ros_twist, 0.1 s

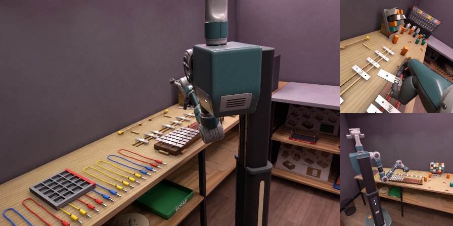R 4 -602 150, 18 -14 -97, -63 -78 0, 9, tips 18 30 107, 18 62 108, 6 45 63, -10 42 56, -22 42 51. Base. Camera 374 852 670, -17 -93 -34, -98 20 -6

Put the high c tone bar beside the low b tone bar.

twist: {linear: {x: -0.049, y: 0.103, z: -0.156}, angular: {x: -0.01, y: -0.03, z: -0.45}}
gripper: {position: 0.000}
thumb: {thumb_x: 0.000, thumb_y: 0.000, thumb_z: 0.000}
index: {index_x: 0.000, index_y: 0.000, index_z: 0.000}
middle: {middle_x: 0.000, middle_y: 0.000, middle_z: 0.000}
ring: {ring_x: 0.000, ring_y: 0.000, ring_z: 0.000}
little: {little_x: 0.000, little_y: 0.000, little_z: 0.000}
cmd_vel: {linear: {x: 0.000, y: 0.000}, angular: {z: 0.00}}
